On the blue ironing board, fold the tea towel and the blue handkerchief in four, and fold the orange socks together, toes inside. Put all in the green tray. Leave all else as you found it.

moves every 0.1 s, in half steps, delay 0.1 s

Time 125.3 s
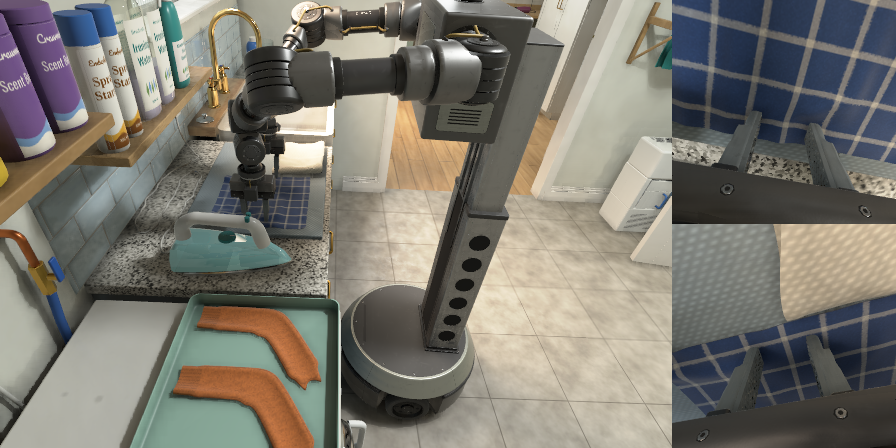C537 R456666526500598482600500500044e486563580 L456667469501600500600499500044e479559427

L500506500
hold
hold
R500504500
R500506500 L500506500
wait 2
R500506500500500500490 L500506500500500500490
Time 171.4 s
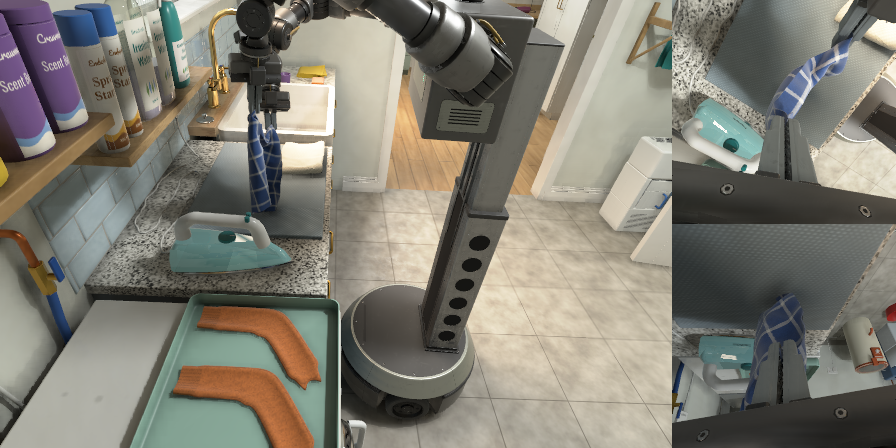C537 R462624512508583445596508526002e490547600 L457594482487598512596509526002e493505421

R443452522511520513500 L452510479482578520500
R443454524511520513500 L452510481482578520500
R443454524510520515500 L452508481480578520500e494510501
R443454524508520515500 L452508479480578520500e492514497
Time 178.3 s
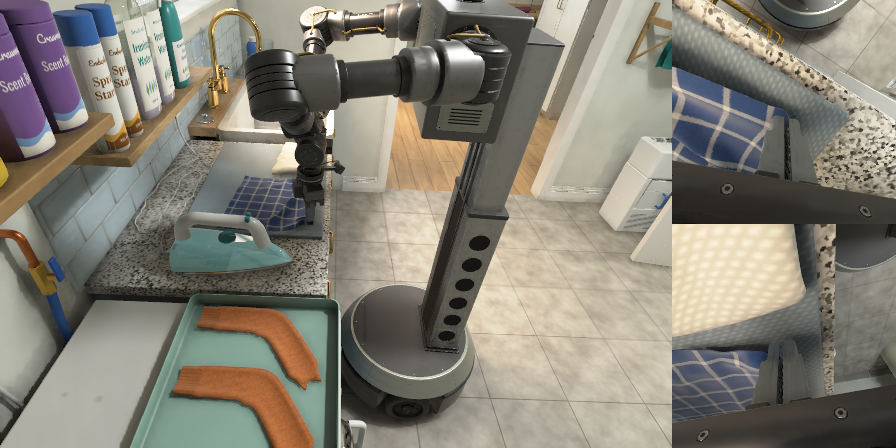C537 R494664523499593463600500499002e492568603 L493665471499600506528506404002e480557420

R502500502
L502500496498500500500
hold
hold
R506498503500500500521 L504496498498500500520
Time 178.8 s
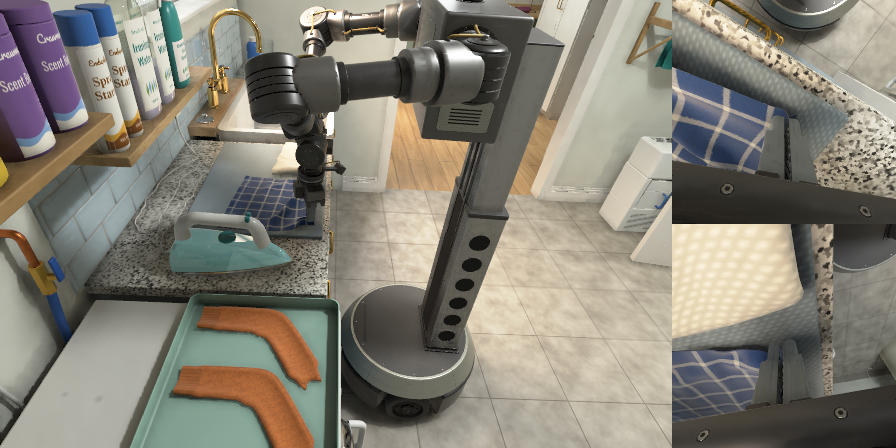C537 R494664523499593463600500499002e492569603 L493665471499600505528505404002e480559420

R508494501 L506492499498500500528
R514486502 L512486499
R514474502 L514476502498498498500
R502454502 L504454502498492498500
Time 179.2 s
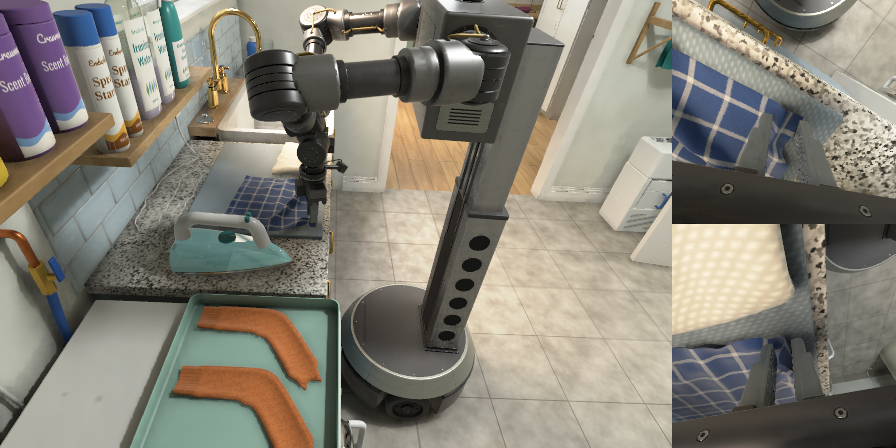C537 R495663523499593463600500498022e492568603 L495663471500600505528505404030e480558420

R479438504502500498514 L486438500498482498500
R440442514510498499500 L464444498498460498500
R407458522518498498500 L450462495498440498500
R389470526522500498500e485436454 L440474493496428498500e503470492
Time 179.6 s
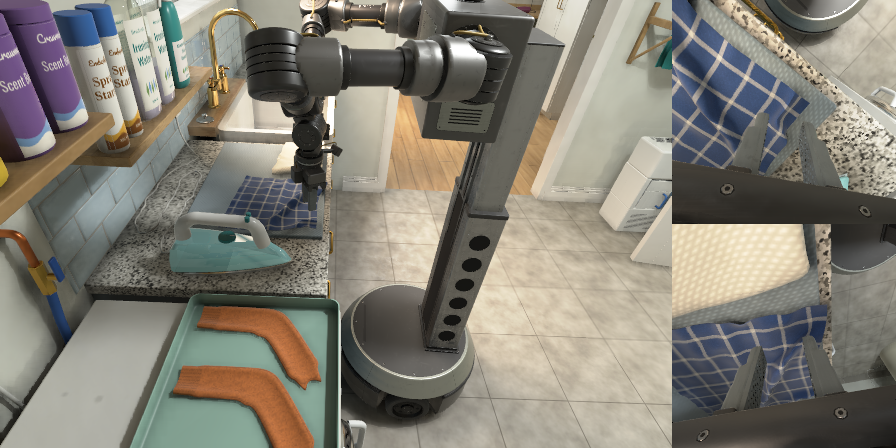C537 R488652526500594467600500499037e491559603 L491652471500600504546503411030e480549419

R393476525522500500507e486446446 L436480493496426498513
R417482519518500500500 L438482495496426498500
R442488516512500499500 L442482496496426500500
R471492509506500501500 L442482496496428500500
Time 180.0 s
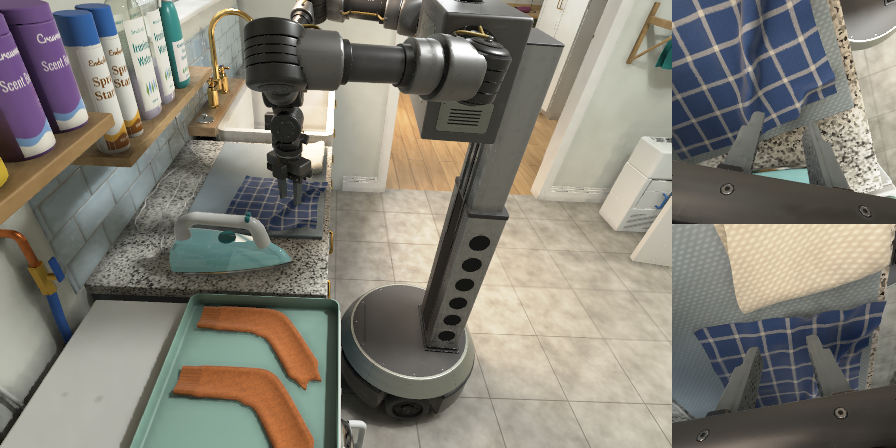C537 R469647530501598480600499499044e488549594 L478648469501600501584500446043e481545418

L442482496496428502500
L450484497498436502500
L460488498498450502500
R500500500 L476494497498472500500
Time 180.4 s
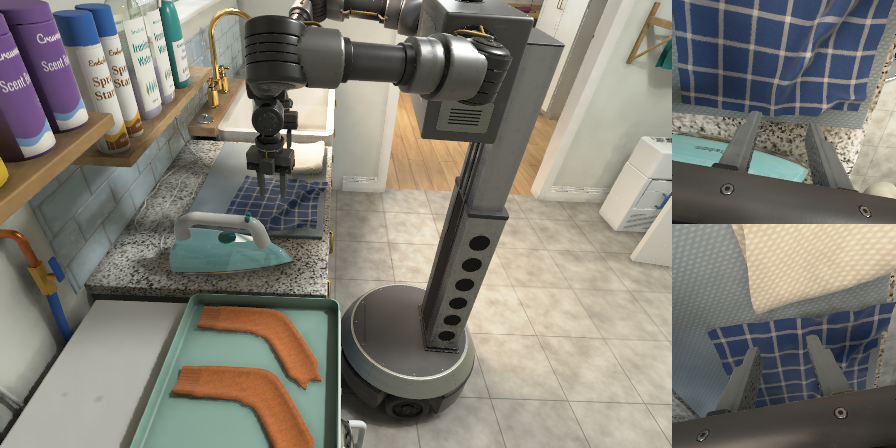C537 R466647531500598482600499499044e488547592 L468645469500600499600499490043e481544418

L492498499
hold
L502500500500500502500
hold
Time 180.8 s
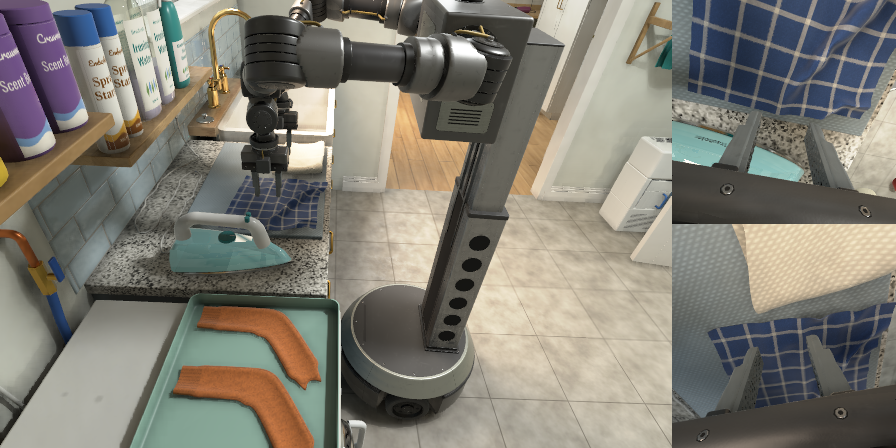C537 R466647531500598482600499499044e488548592 L465644468501600499600499499043e481544419

L500500500
R505512492500502500500 L498512498500502500500
R510530479502506500500 L497536494502506500500
R518552466502510500500 L497564490502512500500
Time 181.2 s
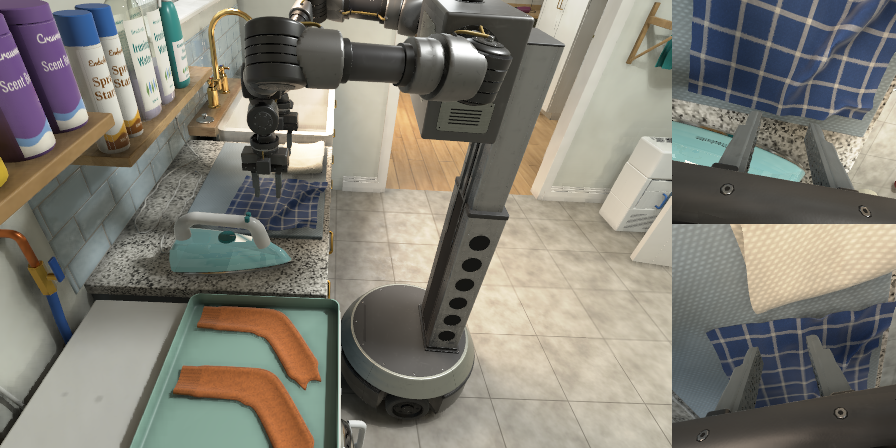C537 R467648530500598482600500498044e488548592 L465646468500600499600500498043e481545419

R521568456502514502500 L495584487502514500500e496552502
R520572462500512502500 L497584488502512500500e497552506
R510564479500508500500 L497568494
R502548496 L500548500
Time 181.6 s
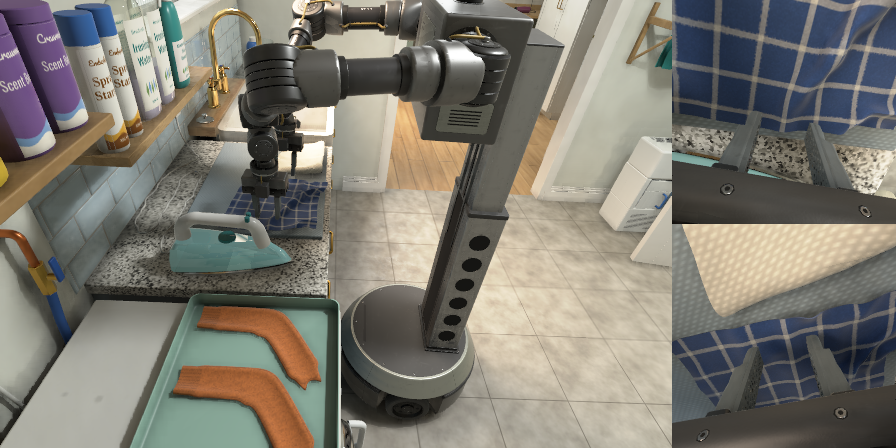C537 R470662522498599483600500490044e486559585 L464662466500600500599500490043e480554419

R502536500 L502536502
R502522502 L502522500
hold
L500504500
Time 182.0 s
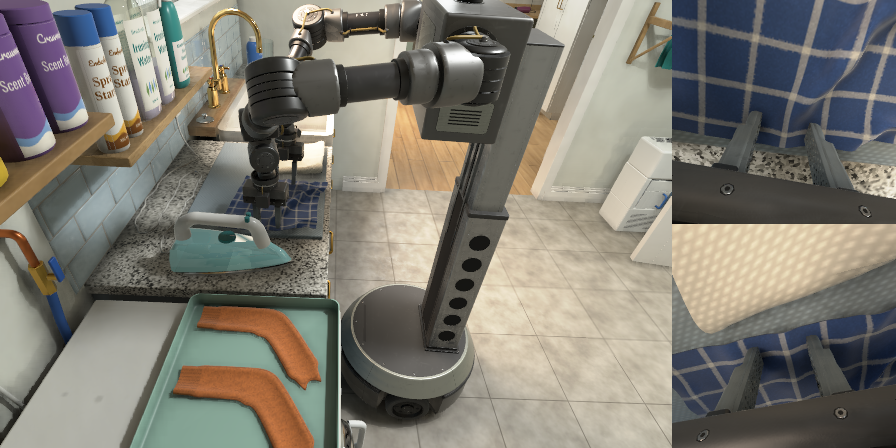C537 R471668522498599483599500489044e487565583 L465668466500600500599500489043e480560420

hold
hold
R500504500500500500490 L500504500500500500490
R500504500500500500490 L500504500500500500490
R500504500500500500490 L500504498500500500490
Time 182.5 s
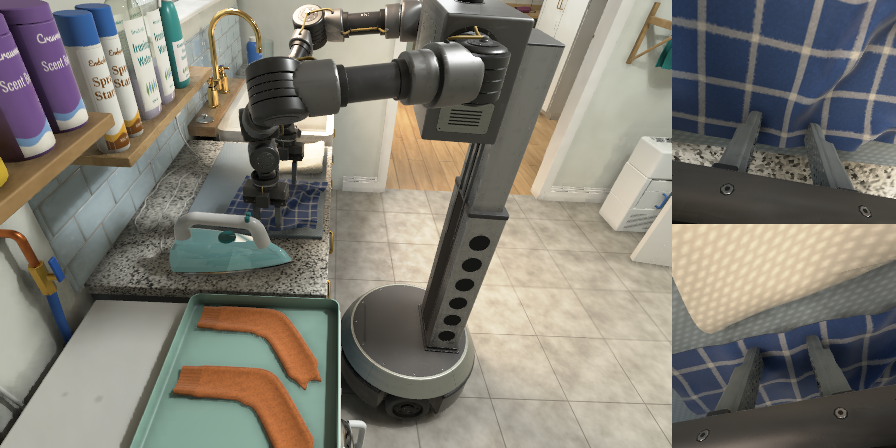C537 R471668522498599483599500489044e487565583 L465668466500600500599500489038e480560421

R500504500500500500490 L498504498500500500490
R500504500500500500490 L498504500500500500490
R500504500500500500490 L500504500500500500490
R500504502500500500490 L500504500500500500490
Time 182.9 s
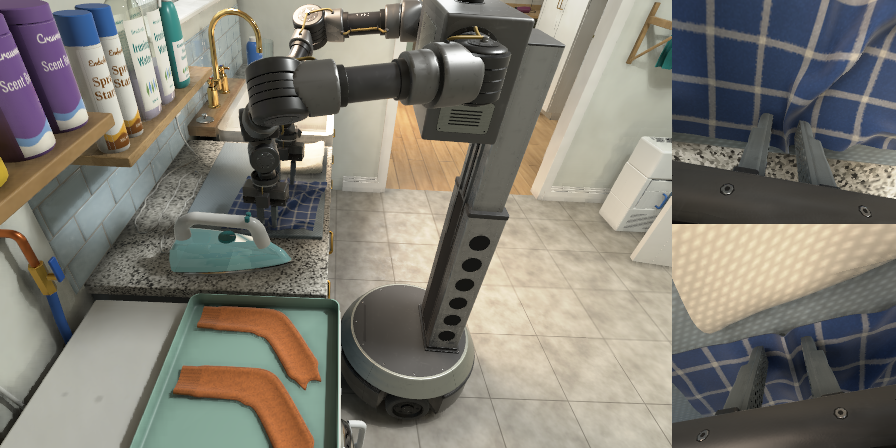C537 R471668522498599483599500489032e487565583 L465668466500600500599500489023e480560421

R500504502500500500490 L500504500500500500493
R498504502500500500490 L498504500500500500493
R498504500500500500492
R498504500500500500493 L498504500500500500495
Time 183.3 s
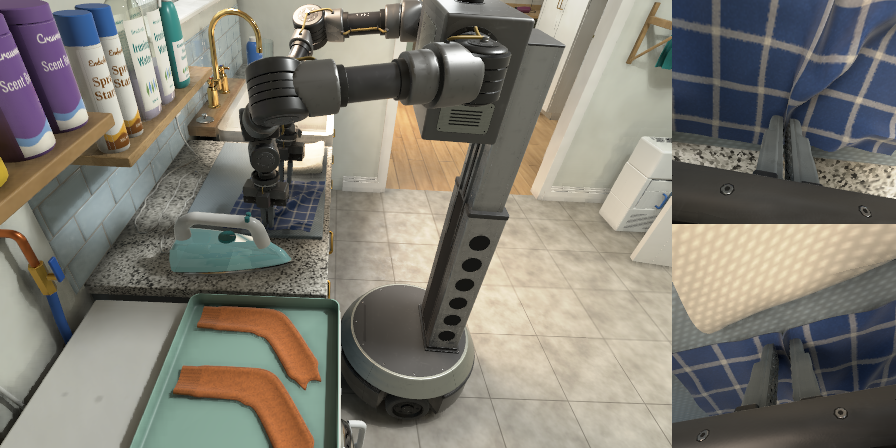C537 R471668522498598483599500489013e487565583 L465668466500600500599500489004e480560421

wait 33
R500504502
hold
R498504502500500500495
hold
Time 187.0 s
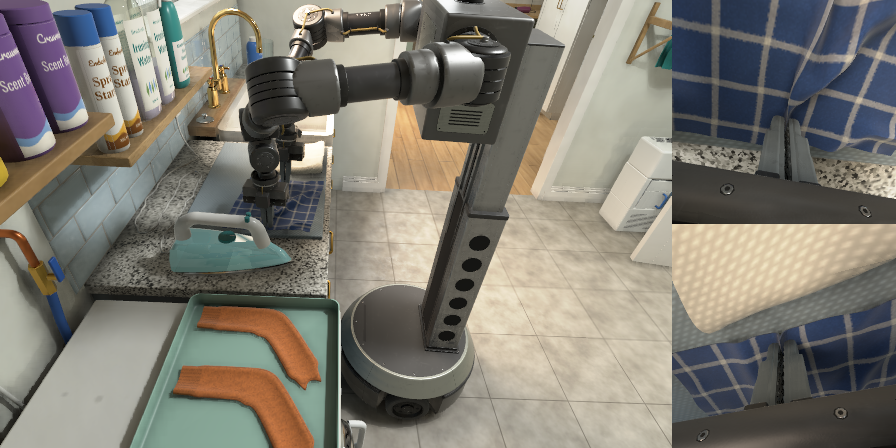C537 R471668522498598483599500489003e487565583 L464668466500600500599500489002e480560421

hold
hold
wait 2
R482480502501500508500e498476500 L486478500501500508500
R463452504500502516500 L470452503502500518500
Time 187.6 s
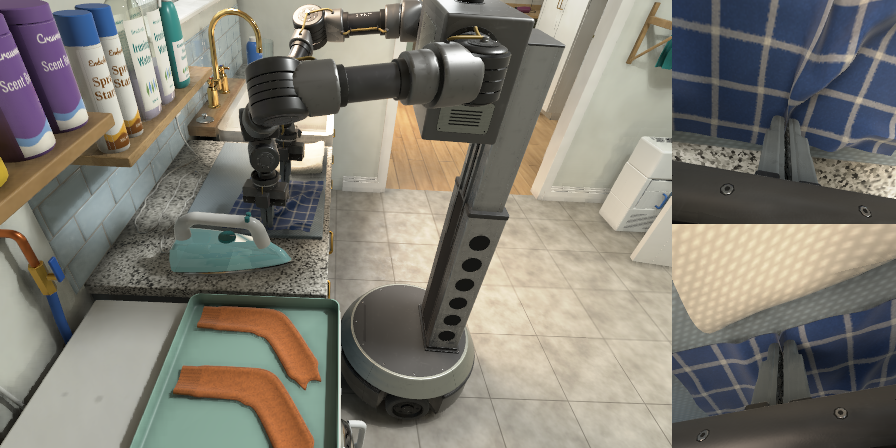C537 R471668522498598483599500489002e487565583 L464668466499600500599500489002e480560421

R447428502501502524500 L453428505501500526500
R443420504501502528500 L449420505501500528500
R435420503501500528500 L441418506501498528500
R429430504500500522500e502448504 L435428503499496524500
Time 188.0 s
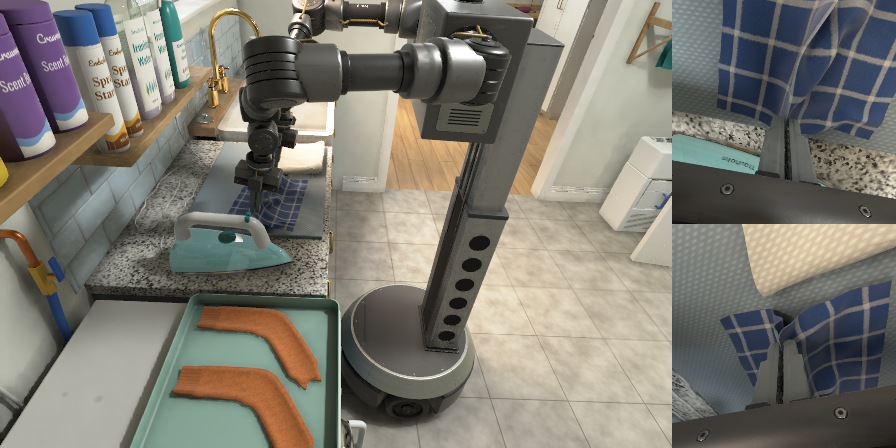C537 R460653523481597483598517488002e486555585 L455654467482598501598518489002e480551418

R421440501500498518500 L429440504500496518500
R415448503502496514500 L425448504500494514500
R415456503503494512500 L427456504503494510500
R415458503503494510500 L425456504503494510500
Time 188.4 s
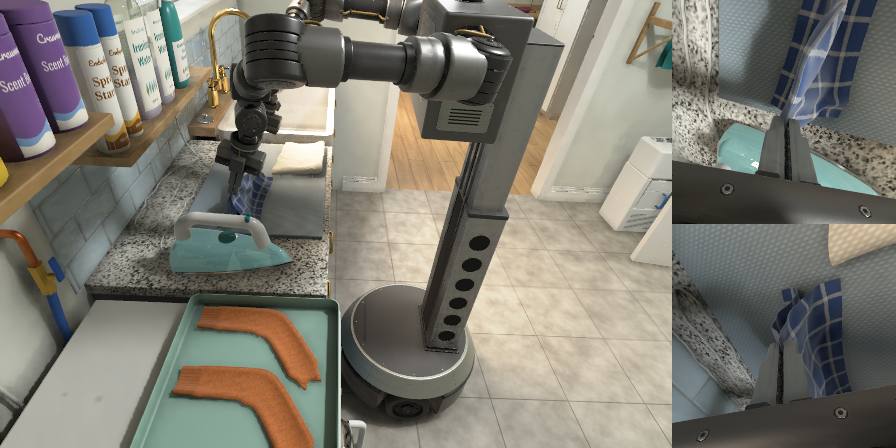C537 R444642523470594484595529490002e486547584 L441642467470595500595530493002e481544419

R415456503503494510500 L425458504503494508500
R419460503503496510500e499484472 L429462504501494508500
R439480501501496508500e500492480 L447480504501494508500
R468504501501496508500 L474504503501494508500
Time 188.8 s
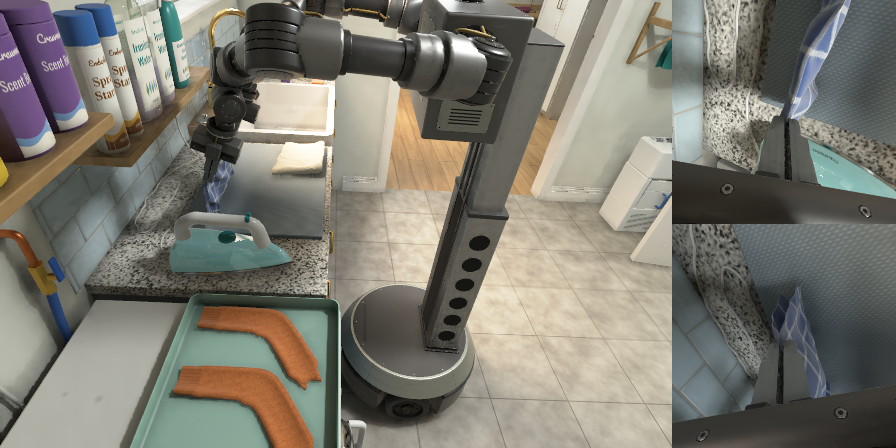C537 R427634524465592484594535494002e486543580 L426634468465594500594535497002e480541422

R510536501 L514534502
R544554499500500504500 L546554499502500504500
R568564499500500504500 L568564499502500504500e502532478
R576564500499500506500 L577566498502500504500e500536484
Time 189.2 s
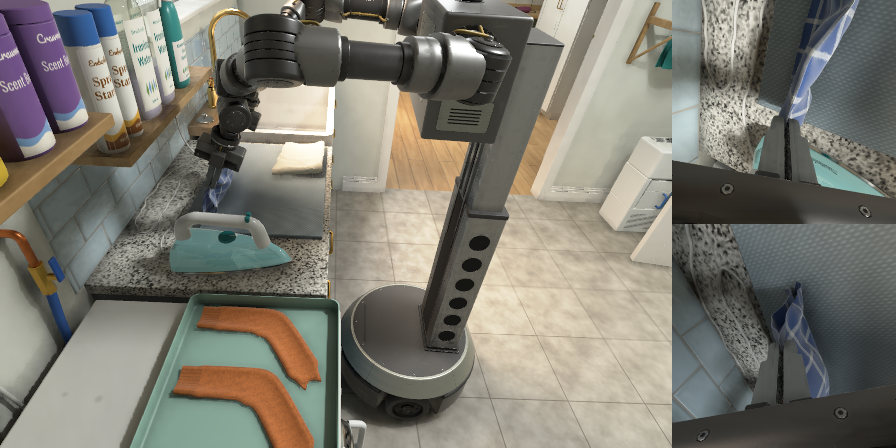C537 R430641524462591484592538496002e486547580 L430641468462592501592538499002e480544422

R579566499 L579566499500500504500e501536490
R578566501500500504500 L578566501500500504500
R576566500502500504500e502542502 L576564500499500506500
R572562500500500504500e502538498 L572562500
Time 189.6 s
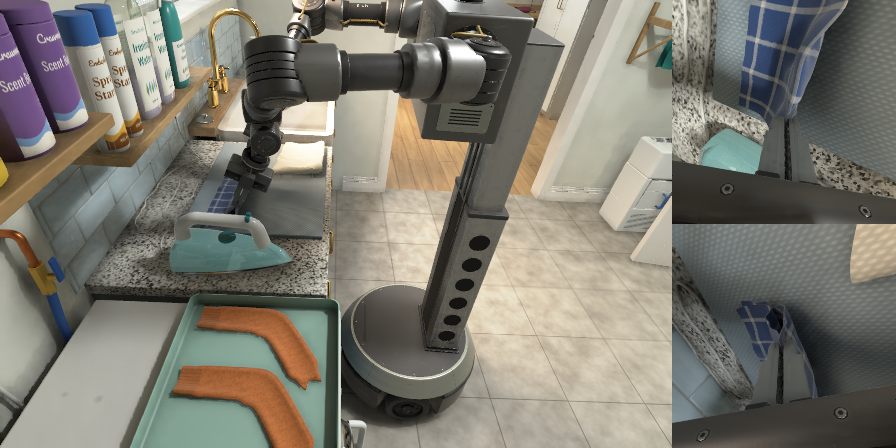C537 R446654524459590484591541496002e486555584 L445654468459591501591541499002e480552419

R563552499500500504500e502536496 L564554499500500504500
R548540499 L548540499e505548494
R526522499500500502500 L526522501
R510508499
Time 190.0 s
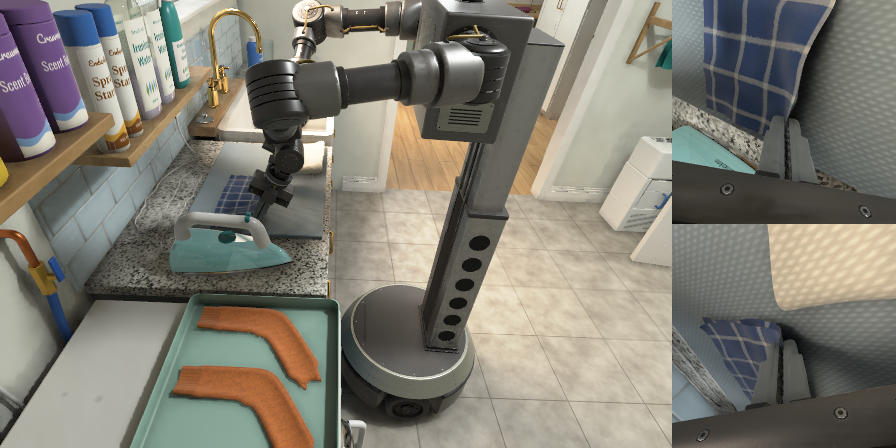C537 R457664524457589484590543495002e487562584 L457664468457590500590543499002e480561419

L500500500
hold
hold
R502496500500500500523 L502496498502500502521
R506490499 L506492499
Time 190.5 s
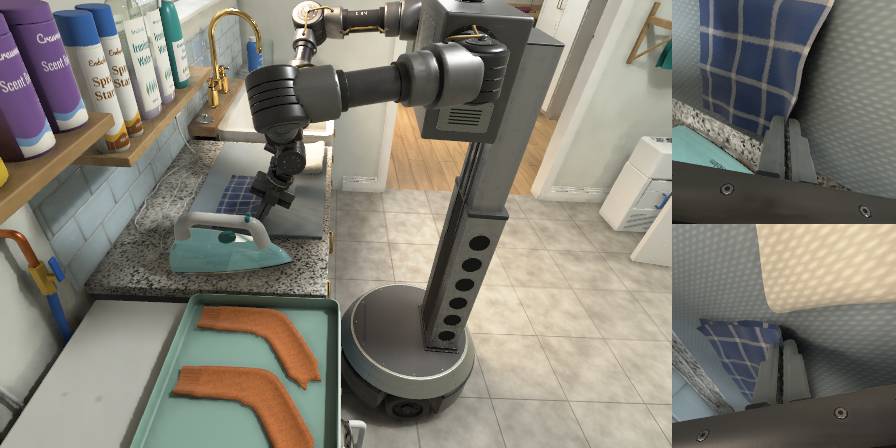C537 R458664524456588484590544496002e487563584 L457664468457590500590543499002e481563419

R514476500 L514480500500500500500
R522460502502498500500 L518466502500498498500
R530438521506488499500 L511444507504488496500
R537424544512476497500 L500432516511474493500
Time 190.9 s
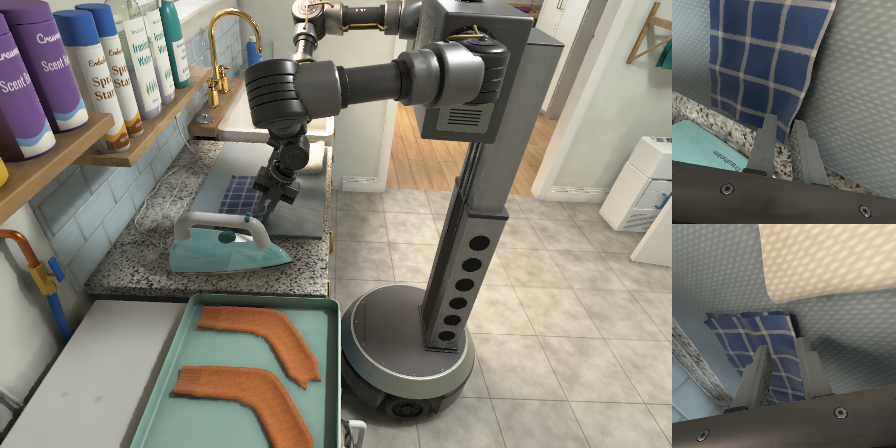C537 R461659524457589484590544497025e486559585 L460660468457590501590543501022e481560418

R544424575519458494500e516412572 L483440528518456486500
R552438598523444492510e528414594 L468458537524440481512
R554446613523436490500e543444623 L459470542524432479500
R554450615523434490500e554460631 L457472544522430478500
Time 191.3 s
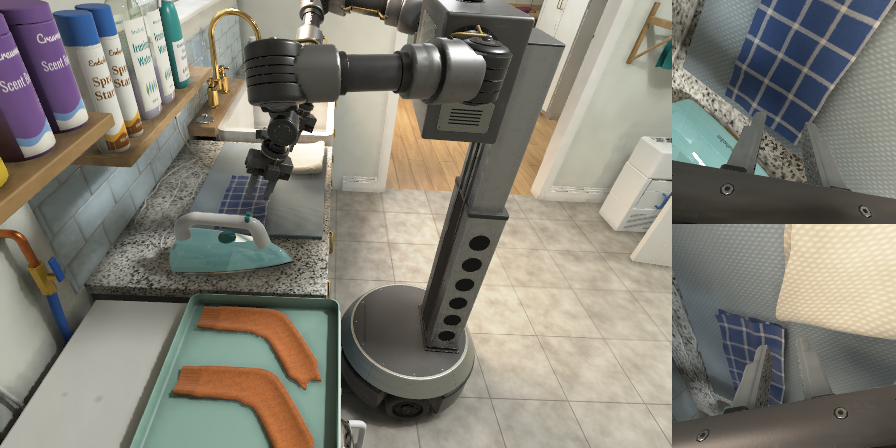C537 R470644540465592484587539530025e489544598 L456649474466594501588532536035e480552421

R554448615521432490500e565456626 L457472544520430478500
R556448615519432490500e574450615 L459474544518430480500
R556446613515430490500e588466618 L459474540514428479500
R556448613513430491515e598480617 L459474540512428479515
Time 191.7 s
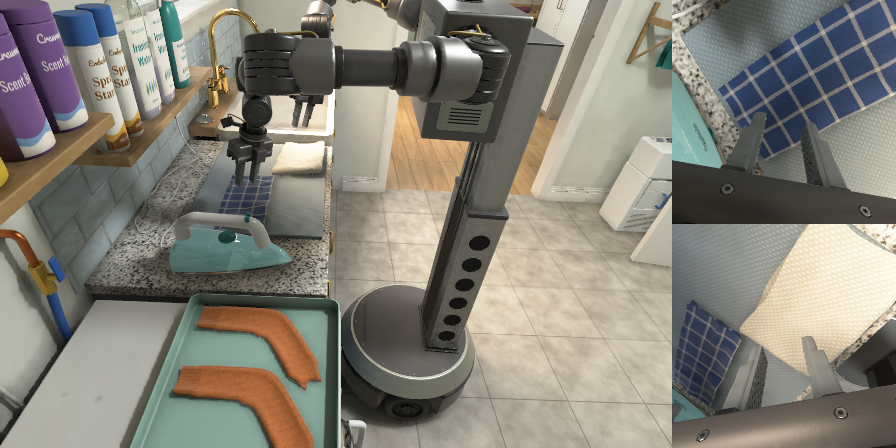C537 R481634562478596483565527571035e502535623 L447643483481598501562512577035e478551428

R556448615511430491500 L459474542508428479500e494484574
R554450613509432491500 L461476542506430481500e497476584
R549454600505438490500e594492575 L466478535504440484500e501478583
R543462583503446492500e582510561 L473484525501452488500
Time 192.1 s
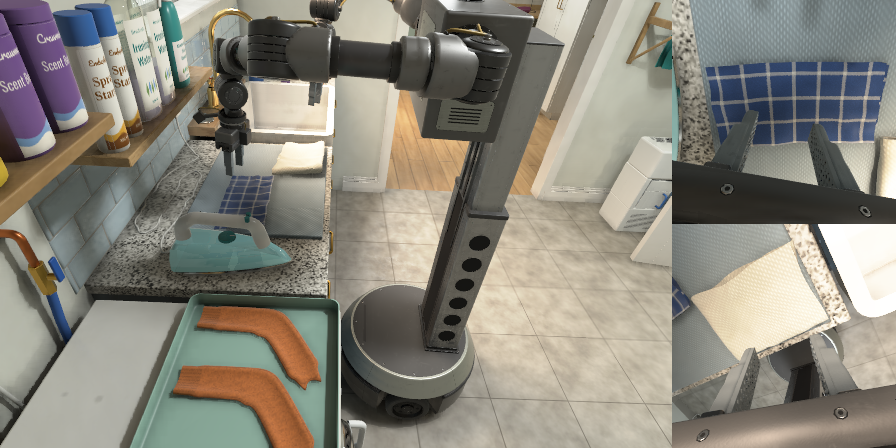C537 R492623585492598483526519595050e522530644 L439638491495600500518501598050e477549443

R532472560503460494500 L485490512501472494500
R518480538502474496500 L493494505500490498500
R508492519 L498500498
hold
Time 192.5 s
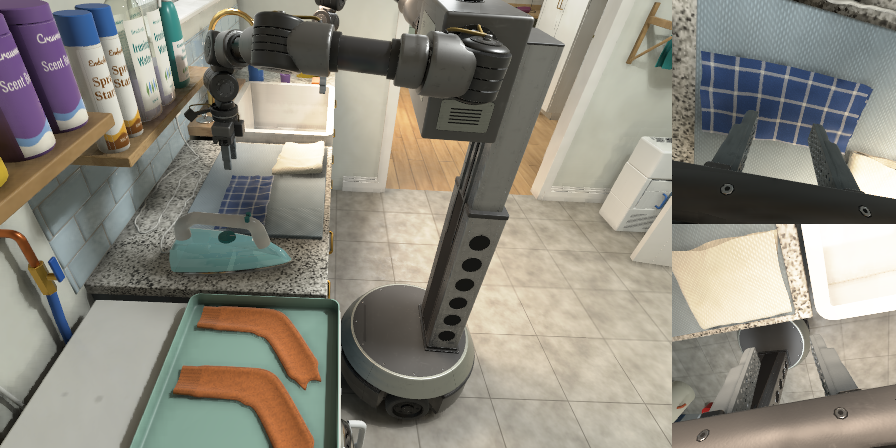C537 R498618596499598483502518598050e535531653 L437636494500600500501500600050e478548452

R502500500
R502500500
hold
L504510500
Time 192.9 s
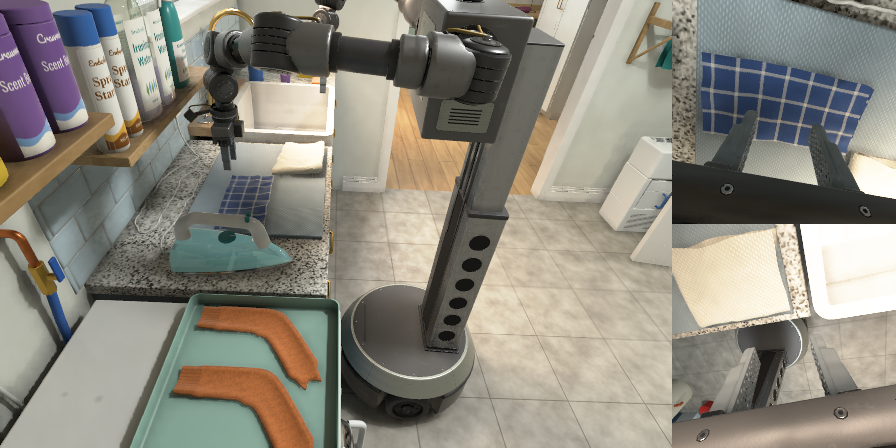C537 R498618596500599483502517599050e535531653 L436637494500600500501500600050e478548452

L510530501
L520558504500498500500
L527582509500496500500
L529594509500496500505
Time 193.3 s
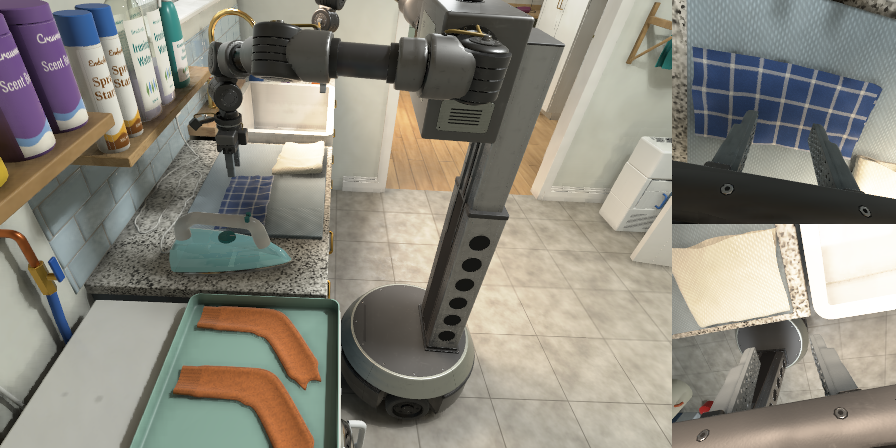C537 R498618596500599483502517599050e535531653 L439644494499600500500500600050e478552452

L529594509
L519580506500498500500
L512564503
L502544500
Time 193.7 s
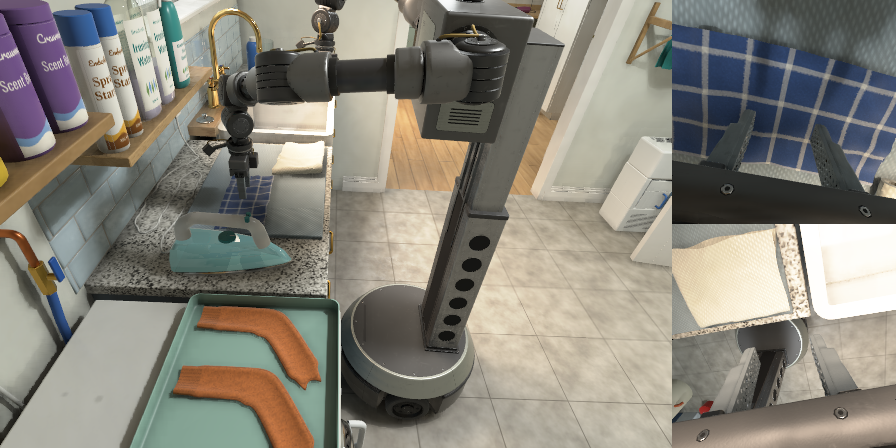C537 R498618596500599483502517599050e535531653 L444662496500600500498500600055e478564453

L502530500
L500520500
hold
hold
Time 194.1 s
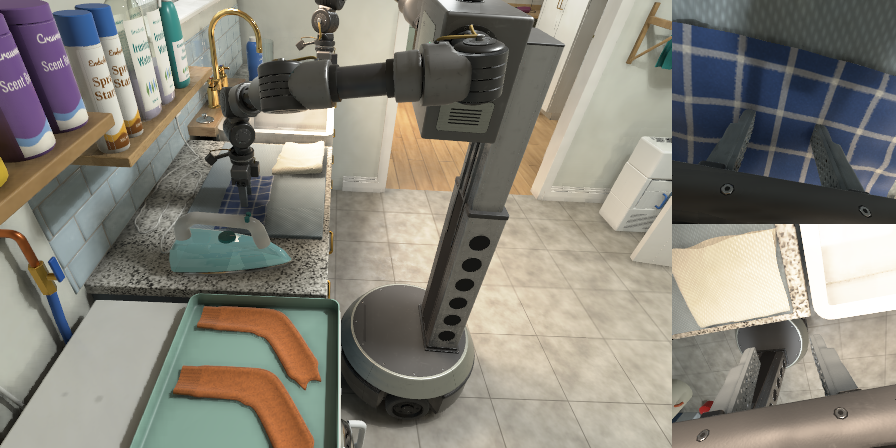C537 R498618596500599483502517599050e535531653 L444668496500600500498500600055e479570455

hold
hold
hold
L500504498
L500506500
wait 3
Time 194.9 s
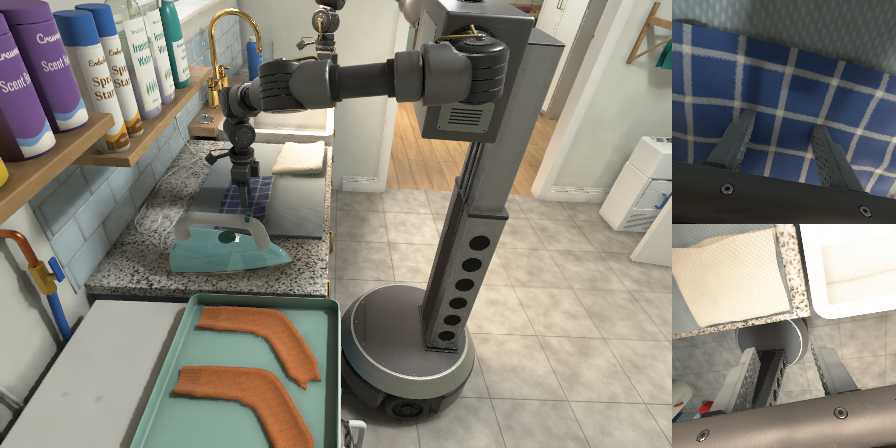C537 R498618596500599483502517599050e535531653 L444668496500600500498500600055e479570455

L500508498
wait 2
L500508500500500500490
L500508500500500500490
L500508498500500500490
L500508498500500498490
L500508498500500498490
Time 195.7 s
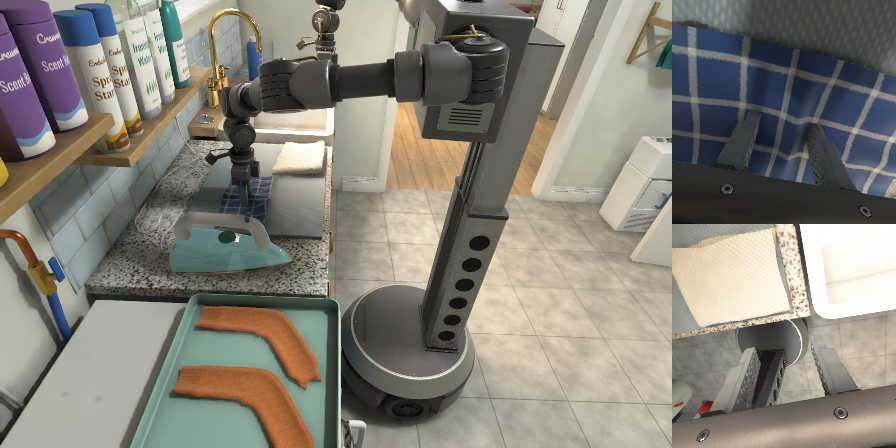C537 R498618596500599483502517599050e535531653 L444668496499600500498500600046e479570455

L500508498500500500490
hold
L500508500500500500490
L500508500500500498490
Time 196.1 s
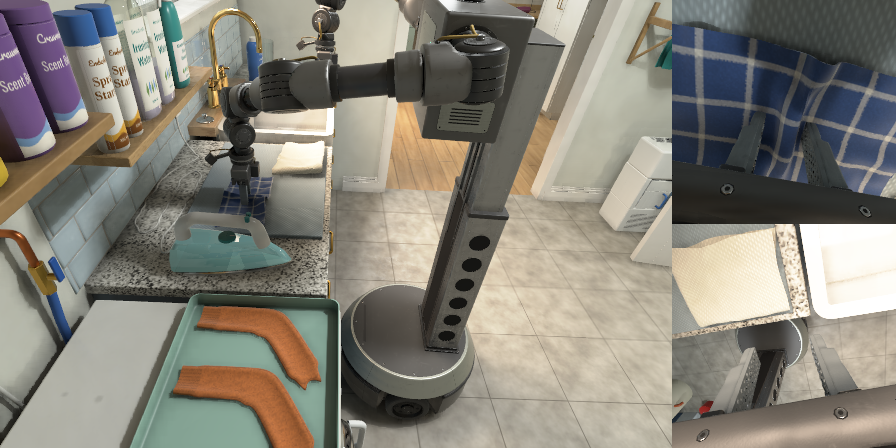C537 R498618596500599483502517599050e535531653 L444668496499600500498500600037e479570455

L500508500500500498490
L500508498500500500490
L502508500500500500491
L502508500500500500491
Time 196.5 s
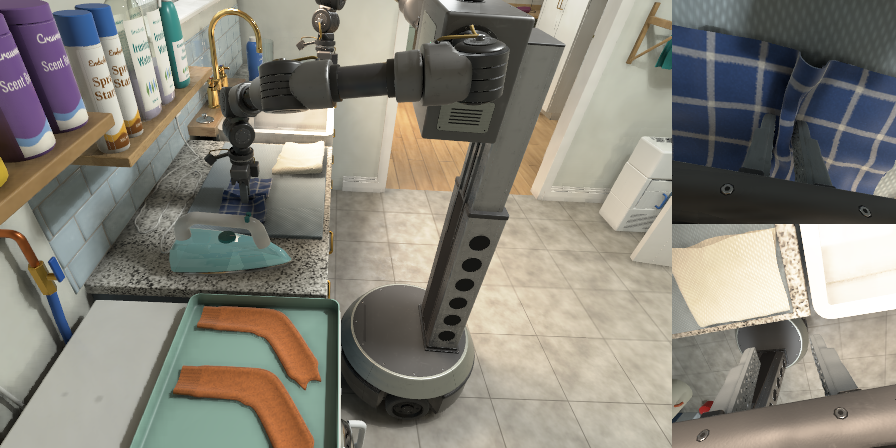C537 R498618596500599483502517599050e535531653 L444668496500600500498500600018e479570455

L502508500500502500494
L502508500500502500494
L502508500500500498495
L502508500500500498495
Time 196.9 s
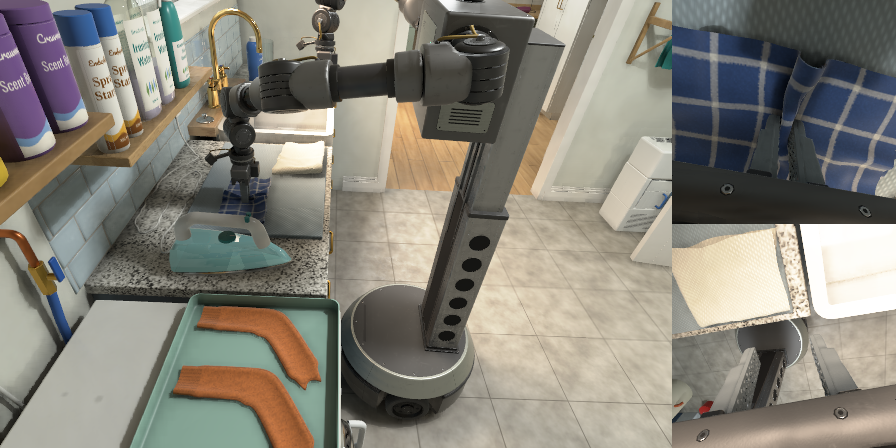C537 R498618596500599483502517599050e535531653 L444668496499600500499500600010e479570455

L502508500500500500495
hold
hold
L500508500500500498540
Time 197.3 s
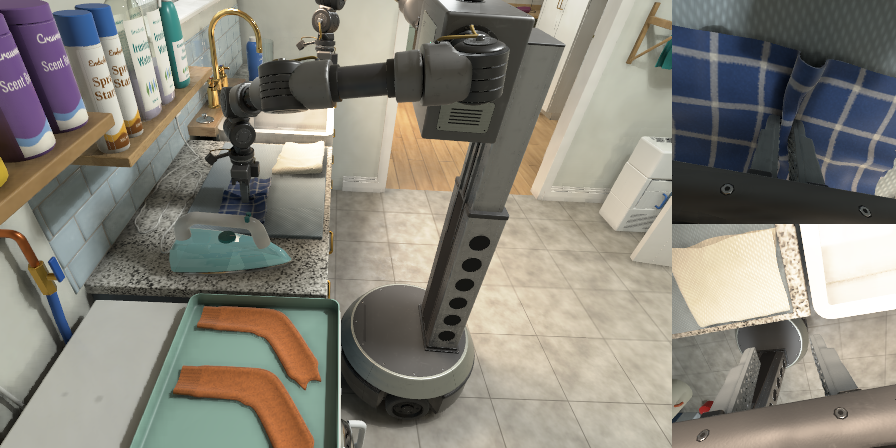C537 R498618596500599483502517599050e535531653 L444668496499600500498500600010e479570455

L500506500500500498540
L502506500500500500540
L502506500500500500540
L500506498500500500528
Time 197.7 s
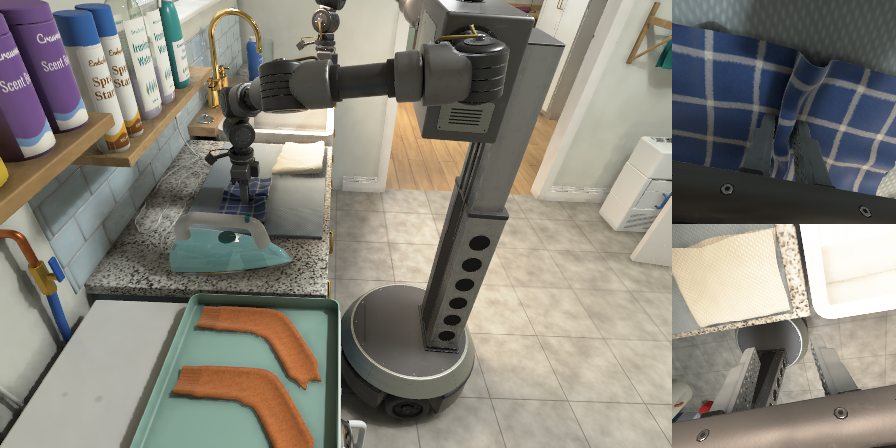C537 R498618596500599483502517599050e535531653 L444668496500600500498500600026e479570455

L500506498
hold
hold
hold
L501498492
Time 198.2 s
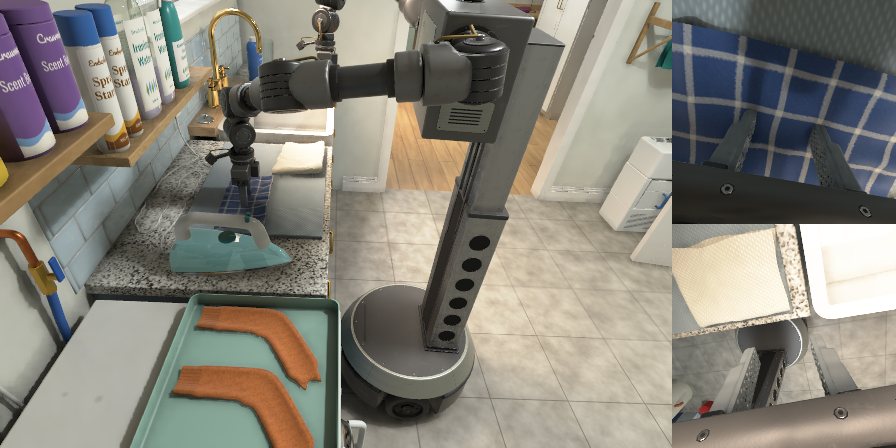C537 R498618596500599483502517599050e535531653 L444668496499600500498500600053e479570455

L499494488
L499500490
L500508496
L502510498
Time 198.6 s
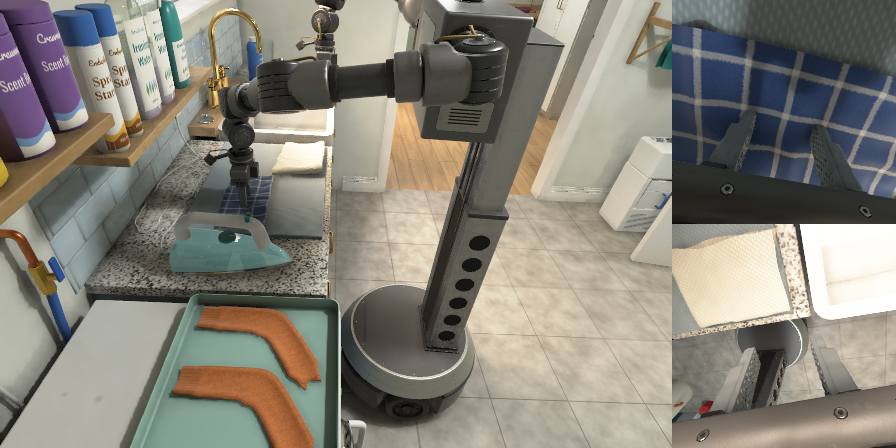C537 R498618596500599483502517599050e535531653 L444668494500600500498500600054e479569453

hold
hold
hold
L502506500500500498490
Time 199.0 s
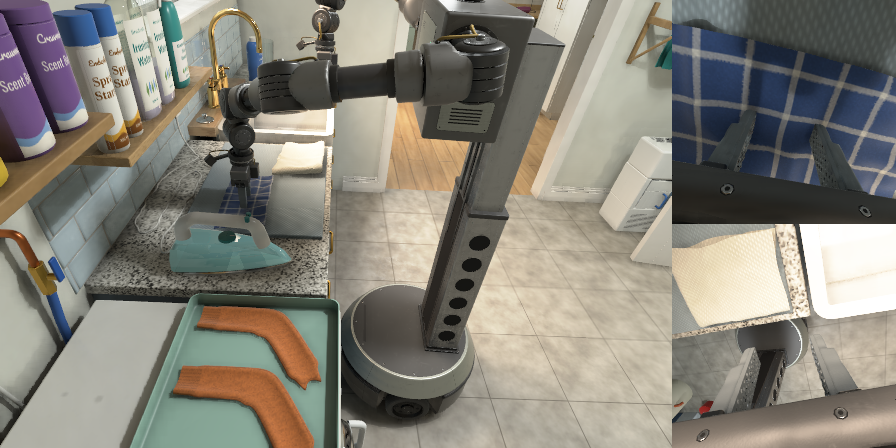C537 R498618596500599483502517599050e535531653 L444668495499600500498500600054e479570453

L502506500500500498490
L500506500500500500490
L500506498500500500490
L500506498500500500490
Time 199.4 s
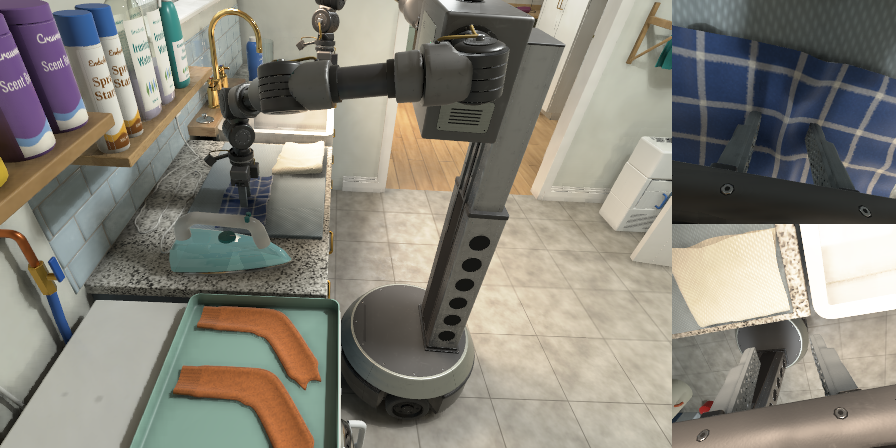C537 R498618596500599483502517599050e535531653 L444668495500600500498500600044e479570454

L500508498500500500490
L500508498498500500490
L500508498498500500490
L500508498500502498490
